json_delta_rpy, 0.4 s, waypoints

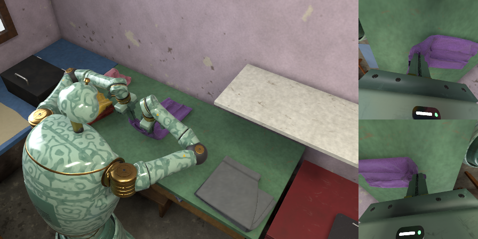R 457 -65 128, 12 17 -98, -98 -13 -14, 4. L 469 67 125, 13 -15 -98, 99 -1 14, 4. Base. Camera -298 -815 1296, 55 42 -72, 61 -80 0

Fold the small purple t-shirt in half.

{"right": {"position": {"x": 18.0, "y": 0.3, "z": 9.8}, "rotation": {"roll": 0.1, "pitch": -1.7, "yaw": 0.0}, "grip": 0.06}, "left": {"position": {"x": 14.6, "y": 1.2, "z": 10.2}, "rotation": {"roll": 0.3, "pitch": -1.6, "yaw": 0.0}, "grip": 0.06}, "base": {"forward": 0.0, "left": -0.1, "turn_left": 0.0}}
